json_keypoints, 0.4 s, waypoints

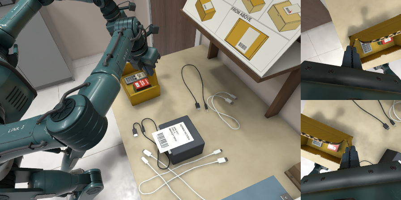R 563 -101 158, 29 12 -95, 58 -81 7, 2. L 564 121 159, 29 -13 -95, -58 -81 -7, 2. Base. Camera 371 -609 624, 22 62 -75, 91 -42 -8
{"right": {"points": [528.1, -115.8, 272.3, 556.9, -92.3, 157.7, 569.4, -110.0, 159.3]}, "left": {"points": [528.7, 136.2, 273.0, 557.6, 112.0, 158.5, 570.2, 129.6, 160.1]}, "base": [0.0, 0.0, 0.000]}

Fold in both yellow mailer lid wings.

{"right": {"points": [510.3, -100.6, 266.7, 550.8, -83.3, 154.6, 557.1, -102.5, 155.8]}, "left": {"points": [510.6, 120.7, 267.3, 551.4, 102.7, 155.4, 557.7, 121.7, 156.5]}, "base": [0.2, -0.2, 0.000]}
